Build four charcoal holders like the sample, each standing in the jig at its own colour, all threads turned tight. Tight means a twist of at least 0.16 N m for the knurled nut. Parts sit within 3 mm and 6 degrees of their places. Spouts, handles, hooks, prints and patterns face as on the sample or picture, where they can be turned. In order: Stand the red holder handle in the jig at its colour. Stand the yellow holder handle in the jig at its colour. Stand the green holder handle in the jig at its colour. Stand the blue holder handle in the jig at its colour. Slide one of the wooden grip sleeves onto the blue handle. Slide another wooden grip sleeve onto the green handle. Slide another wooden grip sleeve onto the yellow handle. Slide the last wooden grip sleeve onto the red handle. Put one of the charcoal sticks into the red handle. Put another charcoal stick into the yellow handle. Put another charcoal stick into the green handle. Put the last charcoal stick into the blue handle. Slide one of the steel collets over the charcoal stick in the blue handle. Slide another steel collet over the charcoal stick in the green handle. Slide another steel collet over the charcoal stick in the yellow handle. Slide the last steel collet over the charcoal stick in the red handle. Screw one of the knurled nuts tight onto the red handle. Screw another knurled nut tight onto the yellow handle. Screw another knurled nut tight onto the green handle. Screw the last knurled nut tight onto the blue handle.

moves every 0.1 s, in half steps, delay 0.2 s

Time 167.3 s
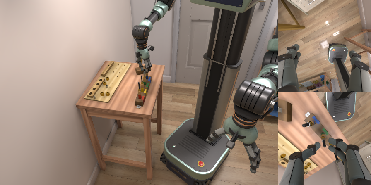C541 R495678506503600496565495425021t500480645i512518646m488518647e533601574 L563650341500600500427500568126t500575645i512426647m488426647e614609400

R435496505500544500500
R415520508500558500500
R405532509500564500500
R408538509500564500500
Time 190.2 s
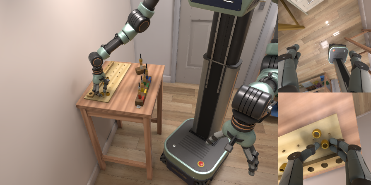C541 R427709492498600497444496417026t500478645i512521646m488521647e491610521 L563654341500600500427500568126t500575645i512426647m488426647e614613400

Rt500505500i500496500m500495500
Rt500505500i500496500m500494500
Rt500505500i500496500m500494500
Rt500499500i500496501m500499500
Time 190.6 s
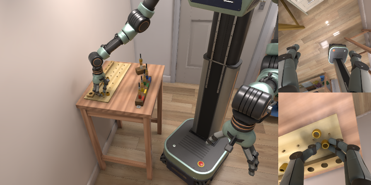C541 R427709492498600497444496417018t500482645i512518646m488517647e491610521 L563654341500600500427500568126t500575645i512426647m488426647e614613400

Rt500503499i500499500m500497499
Rt500507497i500497498m500495497
Rt500510496i500496497m500493497
R501498501t500507497i500497498m500495498
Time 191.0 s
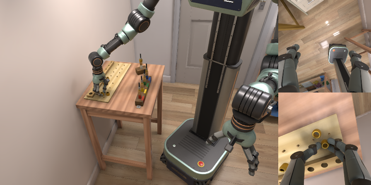C541 R427709492498600497444496417016t500482646i512516647m488515647e491610521 L563654341500600500427500568126t500575645i512426647m488426647e614613400

R501494501
R501482501m500494498
R506470500500496500500t500506498i500496499
R523458495501472501500
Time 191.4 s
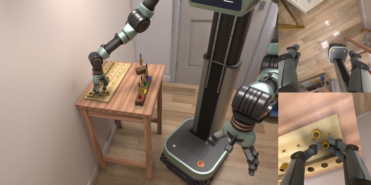C541 R427709492498600497444496417014t500484645i512516646m488515647e491610522 L563654341500600500427500568126t500575645i512426647m488426647e614613400

R545450489501446501500
R561446485503426500500t500507498
R570446479503412500500t500508498i500495499m500493498
R575446477503404500500t500509497m500492497
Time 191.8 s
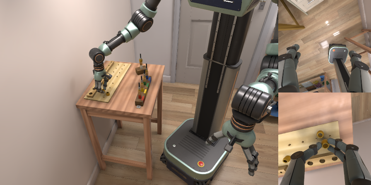C541 R430703491498600497456497410014t500484645i512516646m488515647e497613530 L563654341500600500427500568126t500575645i512426647m488426647e614613400

R574450478501406499500i500494498
R574452478501404499500
R574454478501404499500
R572454479501406499500
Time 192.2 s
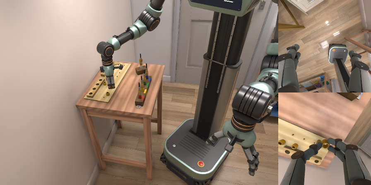C541 R445691487499600499521499402013t500485645i512516646m488515647e506616539 L564654341500600500427500568126t500575645i512426647m488426647e614613400

R574454478501404499500
R574458478501406496500
R575460480501404496500
R574462478500404497500
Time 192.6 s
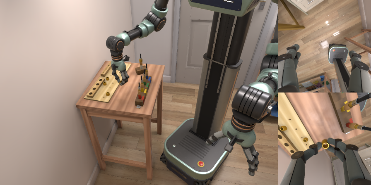C541 R462680481500600500585500447013t500485646i512515646m488515647e516619541 L563654341500600500427500568126t500575645i512426647m488426647e614613400

R571466481500408497500
R564470482500418497500
R551480486500436497500
R533494490499456499500
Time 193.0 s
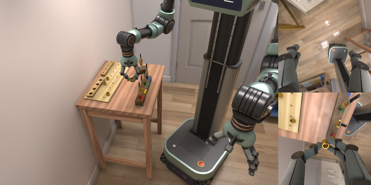C541 R478672477502600501599498516013t500485646i512515646m488515647e528623537 L563654341500600500427500568126t500575645i512426647m488426647e614613400

R518504496499472499500
R510506499500486497500
R504504501
R501502501500500500500
